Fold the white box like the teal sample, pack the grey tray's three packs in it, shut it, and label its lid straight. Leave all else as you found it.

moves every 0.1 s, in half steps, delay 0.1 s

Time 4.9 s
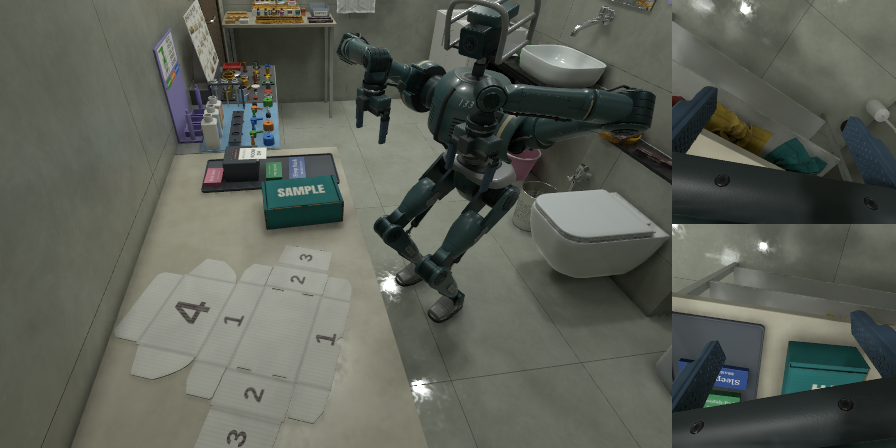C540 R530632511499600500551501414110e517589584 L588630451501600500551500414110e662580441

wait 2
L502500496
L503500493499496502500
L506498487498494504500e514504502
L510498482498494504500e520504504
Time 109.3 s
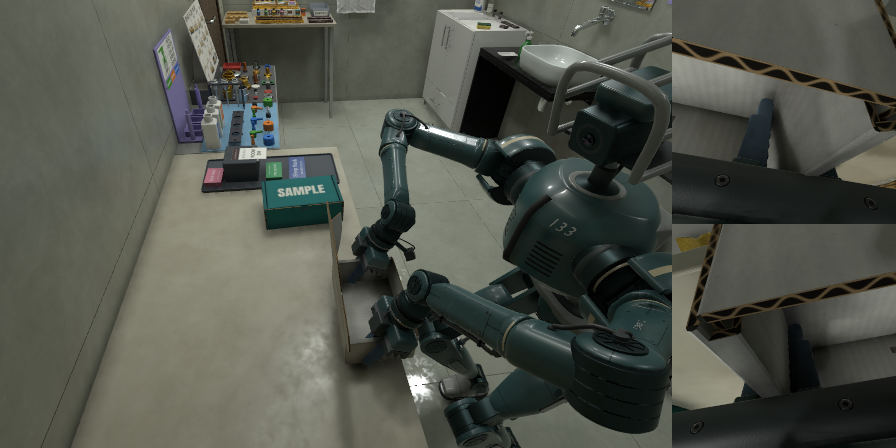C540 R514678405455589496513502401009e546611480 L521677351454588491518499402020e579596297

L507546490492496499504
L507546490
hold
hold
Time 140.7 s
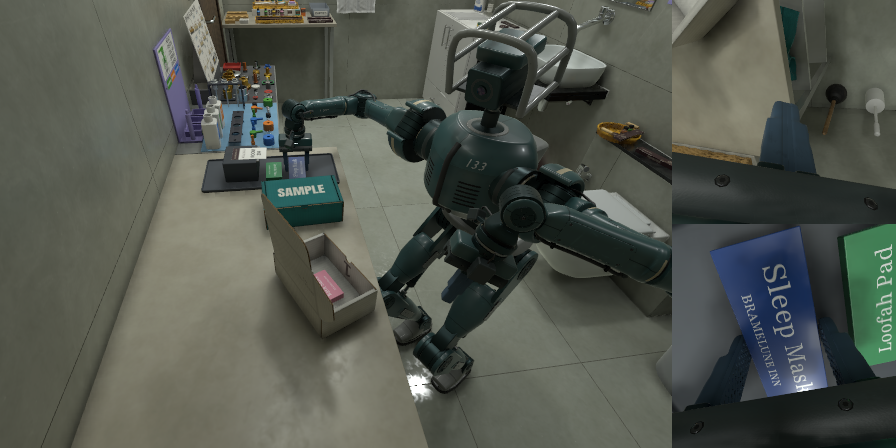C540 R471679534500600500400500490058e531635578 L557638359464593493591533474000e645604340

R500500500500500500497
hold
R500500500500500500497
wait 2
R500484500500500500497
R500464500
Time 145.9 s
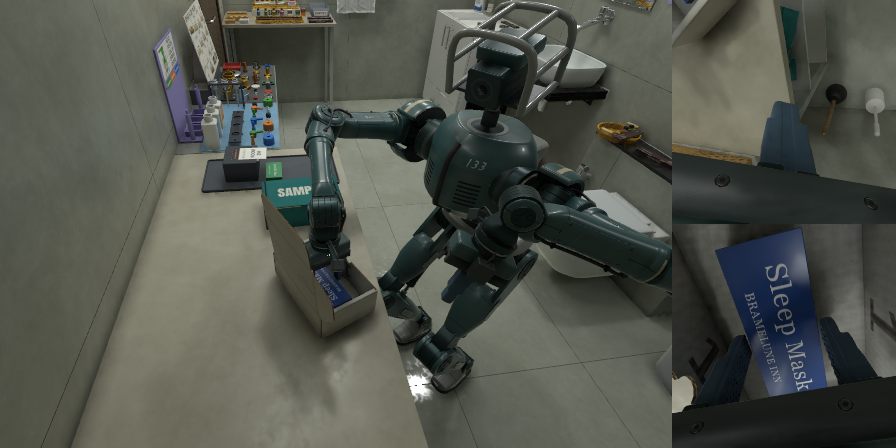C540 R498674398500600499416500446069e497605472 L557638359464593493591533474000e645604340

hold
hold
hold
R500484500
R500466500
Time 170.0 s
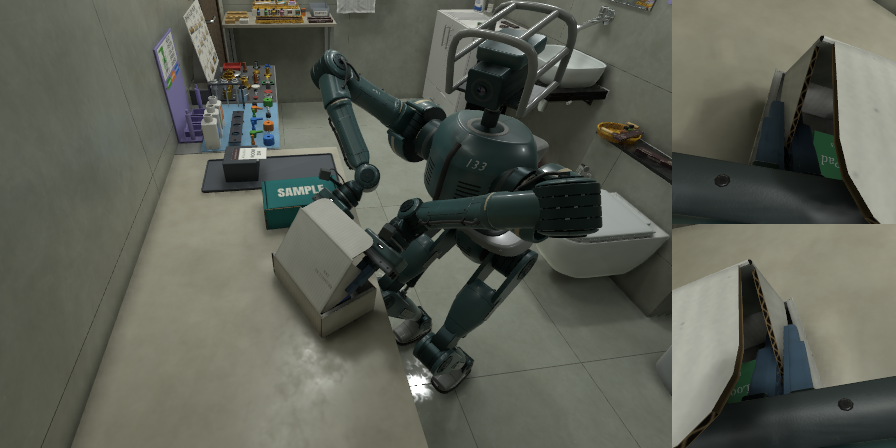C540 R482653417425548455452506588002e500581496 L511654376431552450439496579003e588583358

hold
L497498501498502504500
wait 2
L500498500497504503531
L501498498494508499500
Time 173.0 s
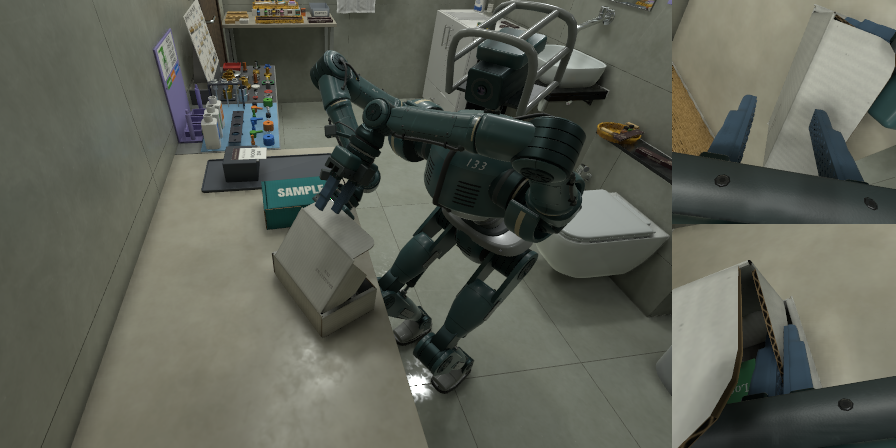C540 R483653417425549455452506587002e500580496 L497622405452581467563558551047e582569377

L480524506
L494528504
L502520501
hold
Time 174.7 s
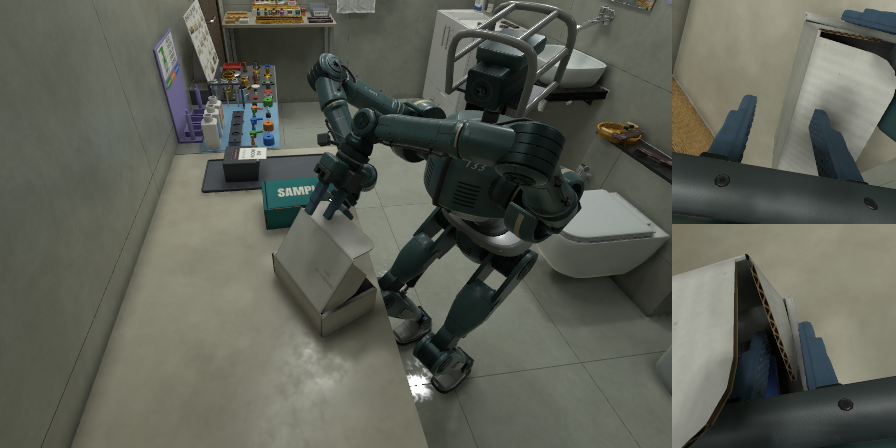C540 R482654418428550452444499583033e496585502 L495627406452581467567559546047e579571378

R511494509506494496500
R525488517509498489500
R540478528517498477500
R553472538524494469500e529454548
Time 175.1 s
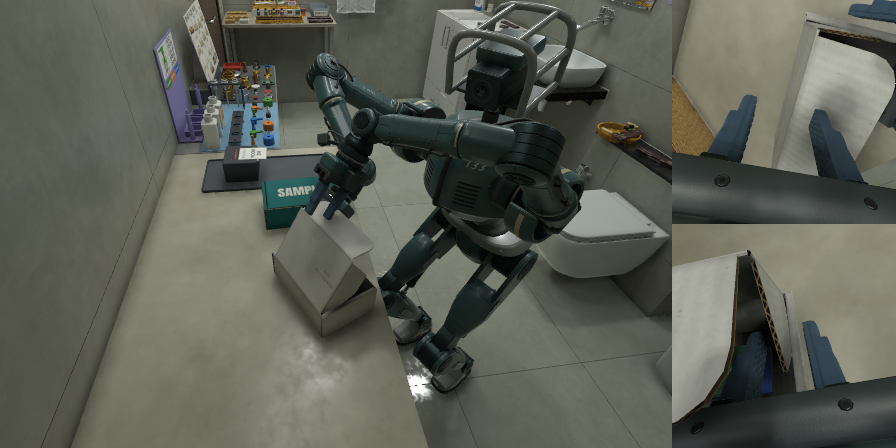C540 R487652422435560453441497580033e498582508 L495627406452581467567559546047e579571378

R549474539524490469500e527464553
R532480536517484475500e517486562
R500484539506472485500e504520596
R476484546496460494467e493564632
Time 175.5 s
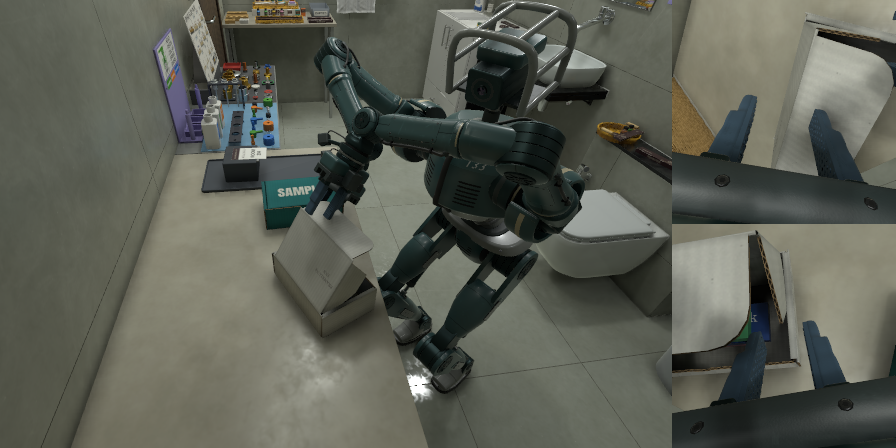C540 R493647430452575455430499572033e502579523 L495627406452581467567559546047e579571378

R460490546489452500500e489606641
R453496538487448501500e502608625
R446506518488448502500e507582579
R443514495488450503500e496566535
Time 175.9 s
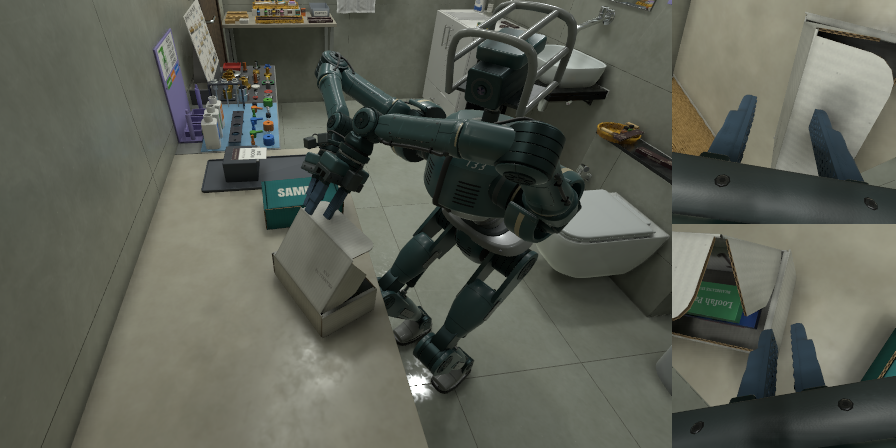C540 R484646438473571435409504542000e501599548 L495627406452581467567559545047e579571378

R442522479488452503500e481566505
R440526472488452503500e472562484
R438530467488450503500e465566465
R438532462488446503500e459572445
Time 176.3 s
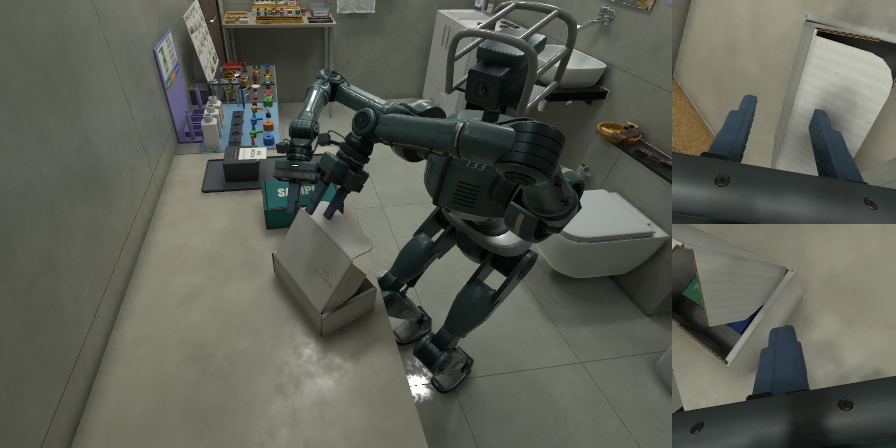C540 R472651433494566425401505512000e496613546 L495627406452581467567559545047e579571378

R442538457486444503500e458564425
R450538450486444503500
R457534444486448503500
R467532444488454503500
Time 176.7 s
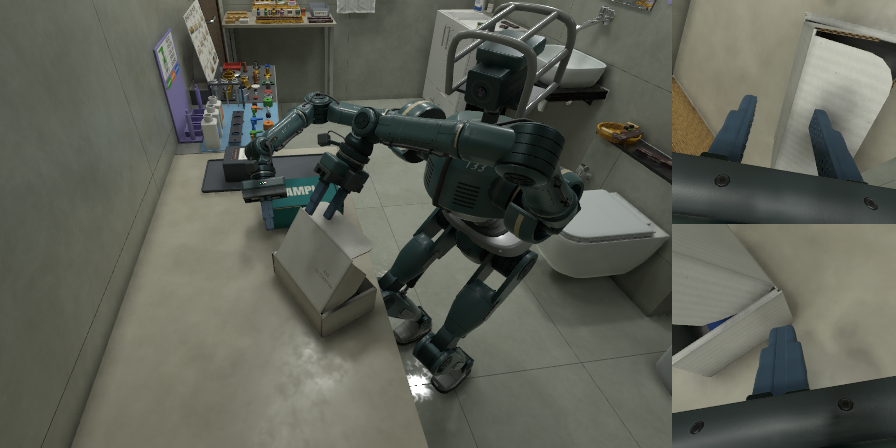C540 R460659422530557424406504467000e487625526 L495627406452581467567559546047e579572378

R476534446488460503500
R495530446490470502500
R515524445495482502500
R527516448499492502500
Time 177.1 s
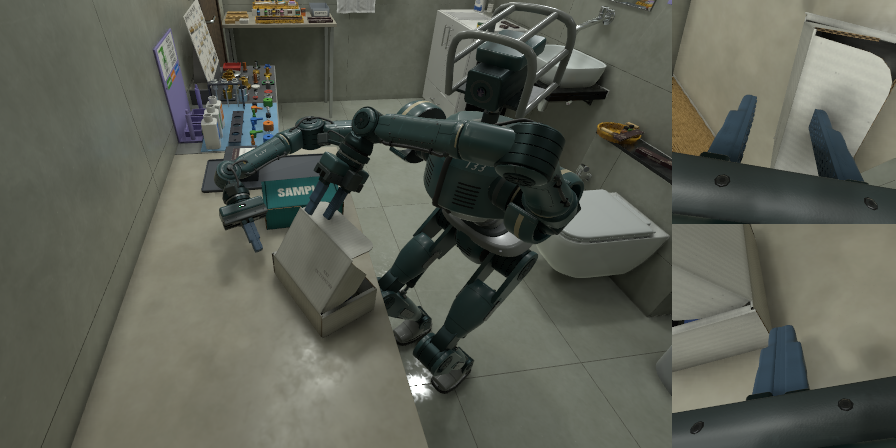C540 R458665412546553429416501446000e486631504 L495627406452581467567559546047e579572378

R533514453
R538512458
R542512459
R539508467
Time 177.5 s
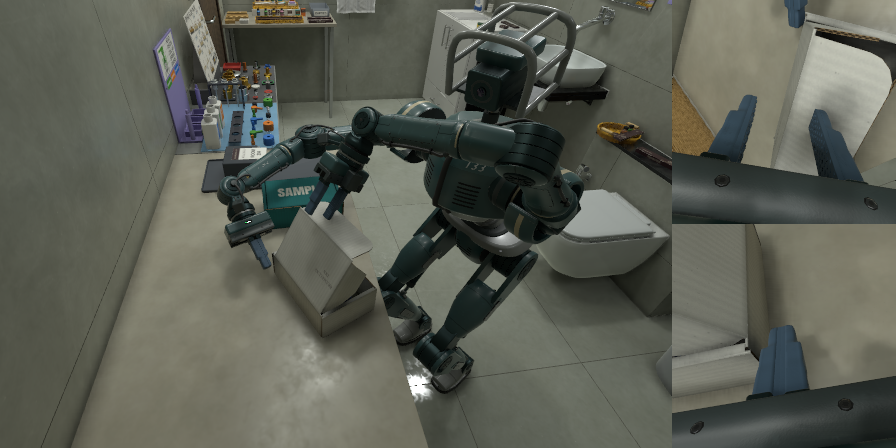C540 R467668401547553430417500444000e486633500 L495627406452581467567559545047e579572378

R533506475
R521504487
R509502495
hold
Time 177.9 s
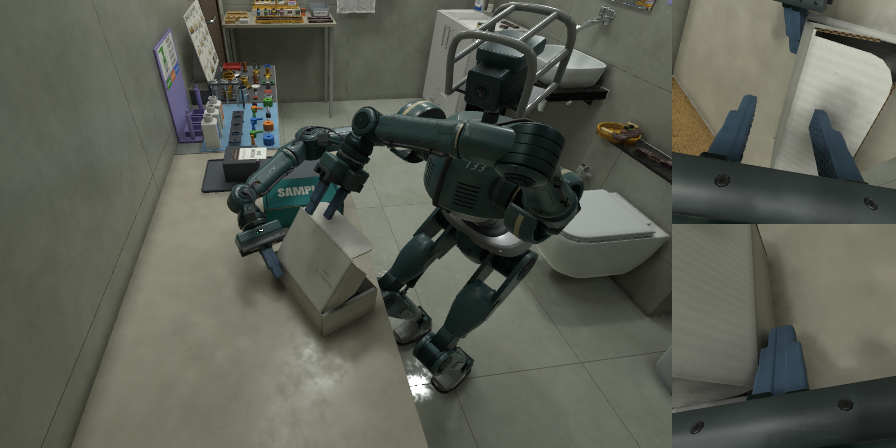C540 R472669397547553429417500444000e486633499 L495627406452581467567558545047e579572378

hold
R500500500 L508512501500502500500
L515524505
L518538504500502500500e502496494
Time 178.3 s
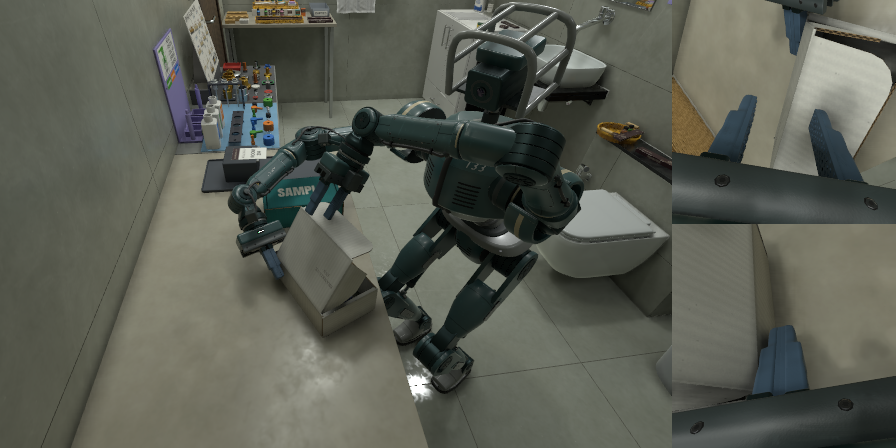C540 R472669397547553430417500444000e486633499 L496629406451581467567559545047e580572377

L517546505500502500496
L513550506497500503500
L507552503496500505488
L504550502494500508500
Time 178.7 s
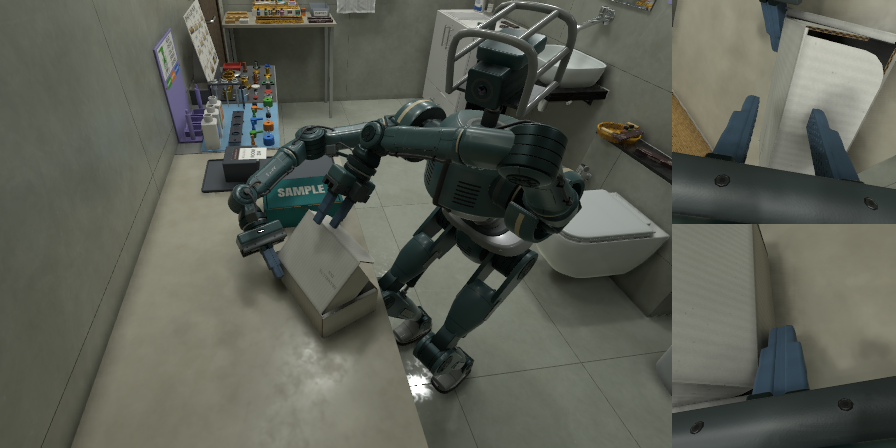C540 R472669397547553429417500445000e486633499 L500638408449579467566561544035e579572377

L500546500491500511500
L500542500490500513500
L500534500493500512500
L500522500
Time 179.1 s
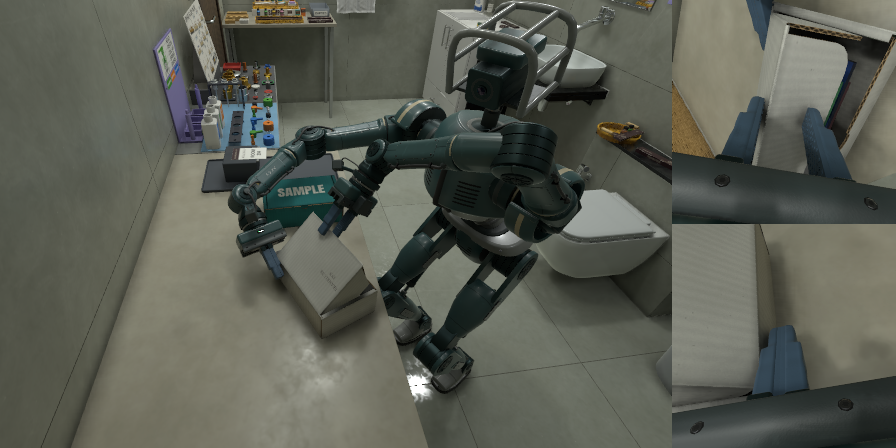C540 R472669397547553429417500445000e486633499 L500645408443573463562568540035e577572380

hold
hold
hold
L497514497500502500500
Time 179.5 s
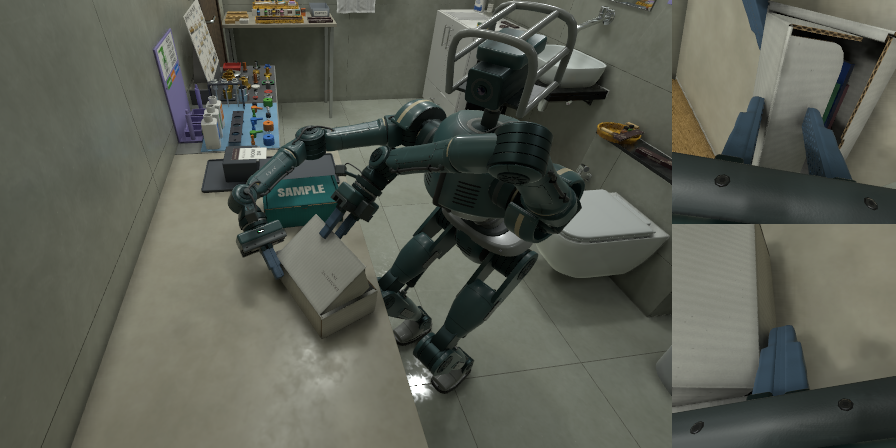C540 R472669397547553429417500444000e486633499 L501647408442572462560569539035e576572380

L498522499497502501500
L500530500
L502532501499502502500
L502530501500502500500
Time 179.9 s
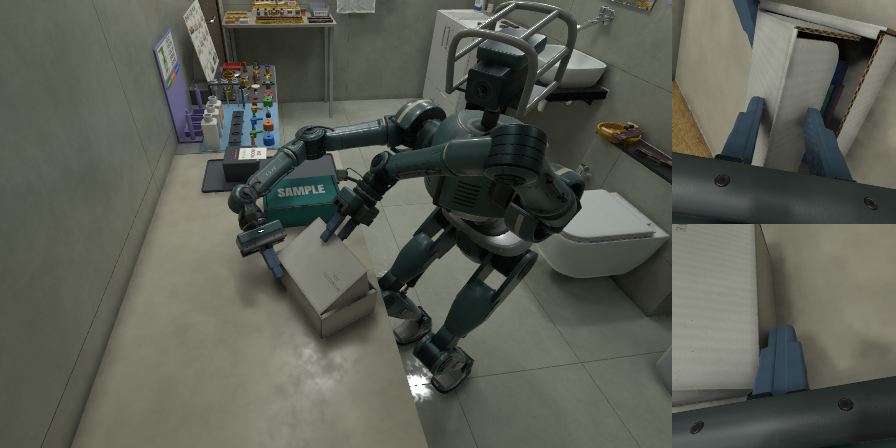C540 R472669397547553429417500445000e486633499 L502652409440571462560571538035e575574380

L502526501502500496500
L504518502507500490500
L504510502510500482508
L507506503516500474500
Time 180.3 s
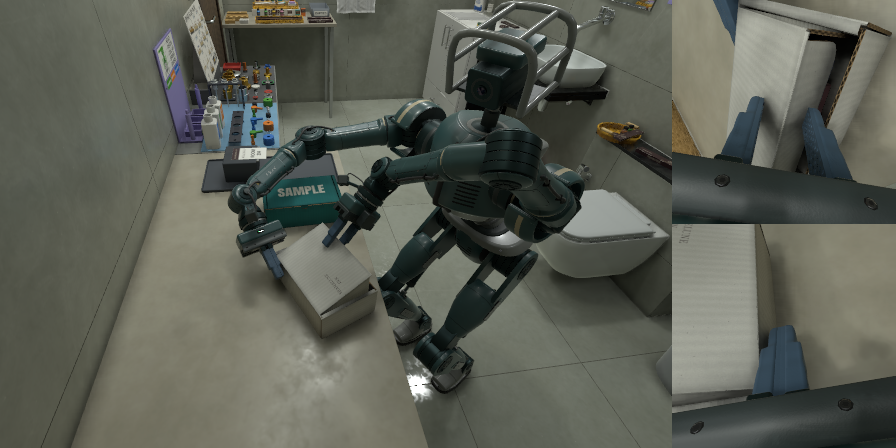C540 R472669397547553429417500444000e486633499 L503655410445576465564565540037e574576379

L512506507521500468515
L514508508520500469500
L513510510516500474510e497514488
L515520511514500478500
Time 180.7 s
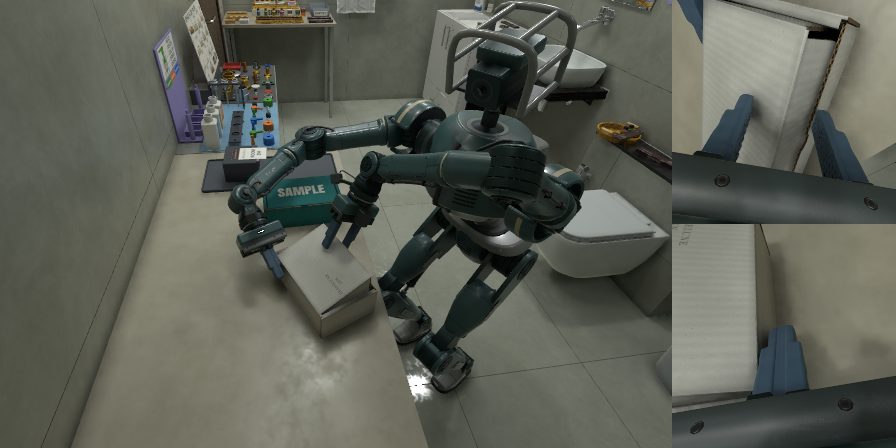C540 R472669397547553430417500444000e486633499 L506657412464591477577542548063e574579374

L514526508512500483500
L512532507507500488500
L508528506
L503518503502500496500
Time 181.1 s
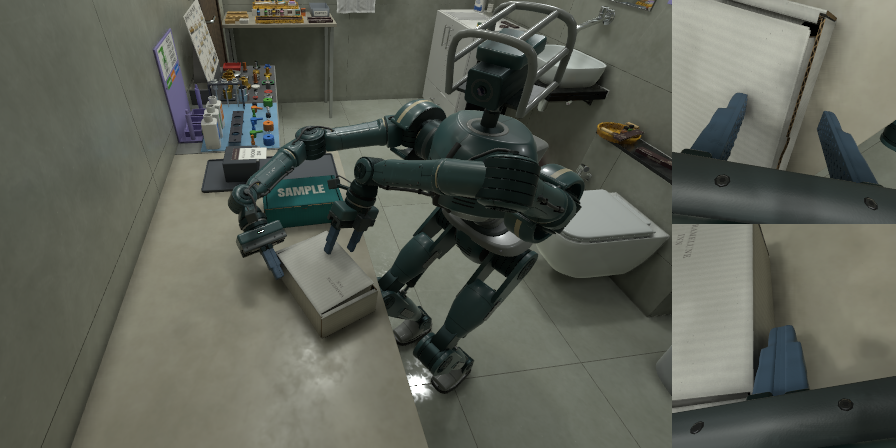C540 R472669397547553429417500444000e486633499 L508662413471594481579535550063e572583373

L502508501
hold
hold
L500504500
L500508500
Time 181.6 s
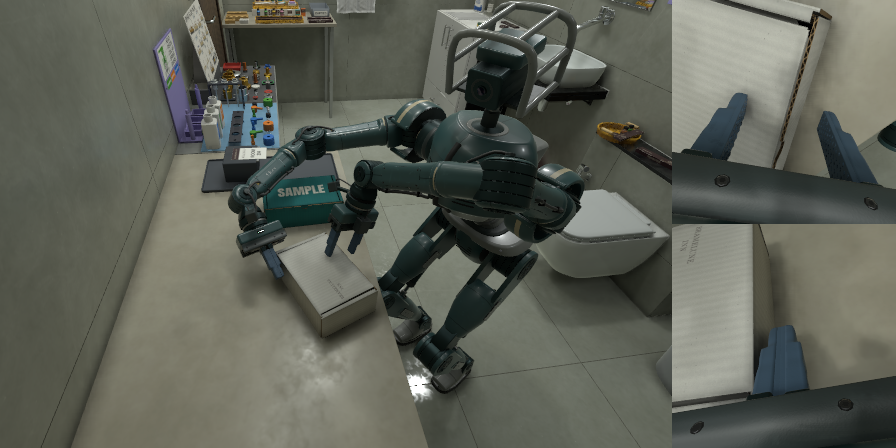C540 R472669397547553429417500445000e486633499 L508663413471594481579534550063e572583373

L500512500
L500514500
L500512500
hold
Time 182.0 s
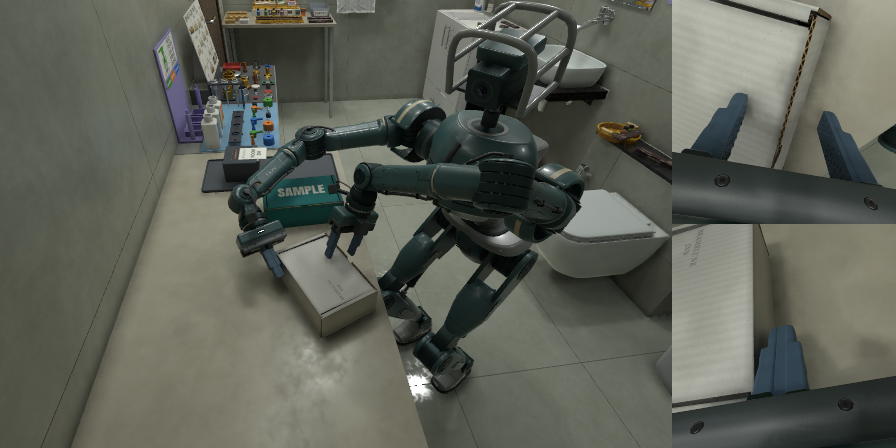C540 R472669397547553429417500444000e486633499 L508664413471594481579535550063e571584373

hold
R492488494 L500496500
R484470491 L500482500
R484442491 L499458497
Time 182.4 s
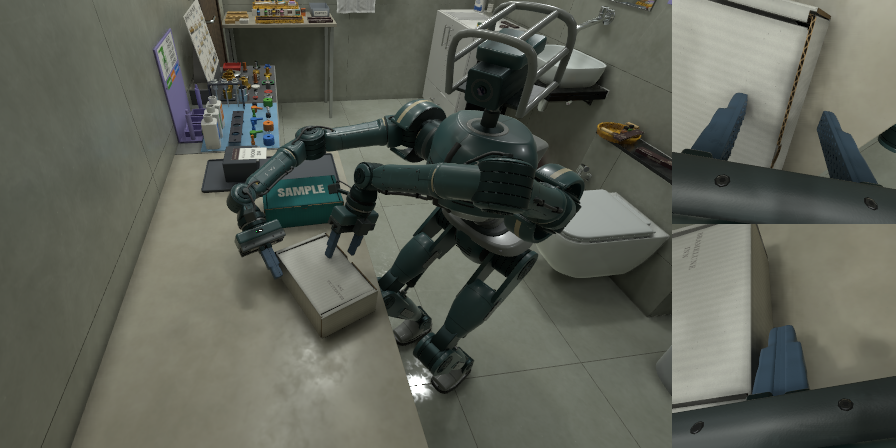C540 R470665396547553430417500444000e486632497 L508662413472594481580534550062e571583373

R491420496499500502530 L501440498500500500460
R491416511499504508500 L506434492498506499460
R486426531498506514500e494452550 L514440482496514498460e517490492
R474452559494512528500e496460590 L530456465493526497460e547480468
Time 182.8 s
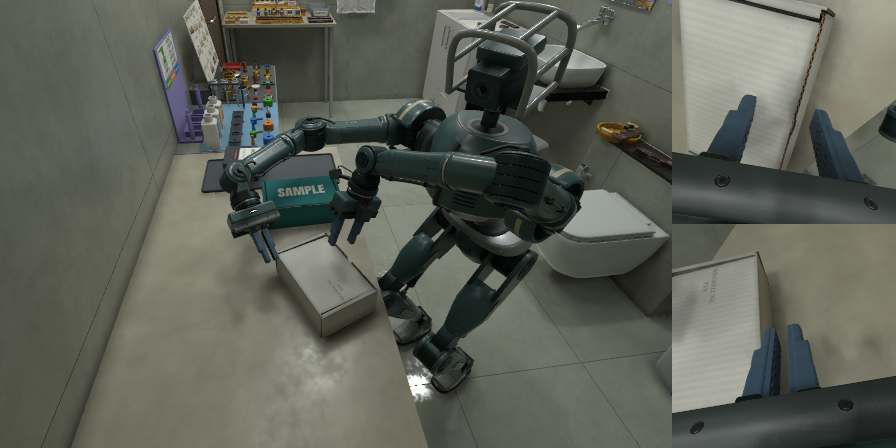C540 R467648400540556427415492447022e485623501 L510649410471594481583534544035e577579371

R467476582493516541500e504470622 L543474451490538498461
R464492598491520546500 L551482444488544497500
R462496601492520549500 L552488440486548496500
R460496602492520549500 L553488438485548494500
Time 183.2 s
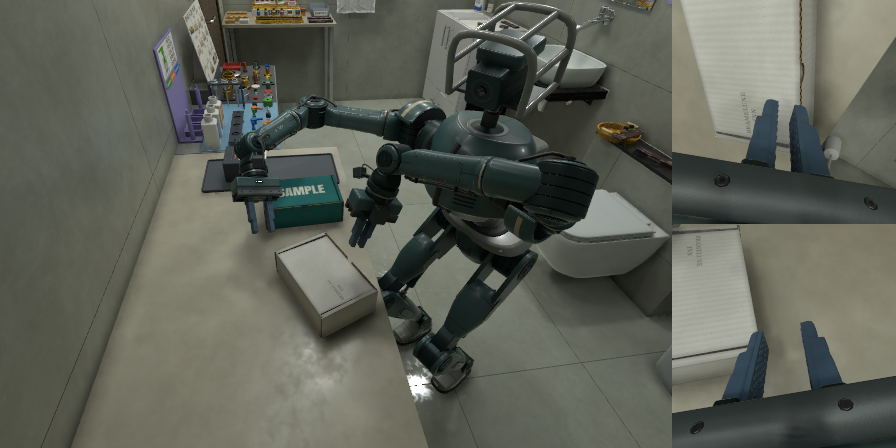C540 R460646418512559420416463460030e488618528 L520646400468593483592535515003e591579359

R460496602492520549500 L555488439485548494500e578514447
R462494603492520549500 L555488439485548495500e582518451
R462494603492520549500 L555490439485550495500e583524453
R462492603492520549500 L556490437485550494500e586532459
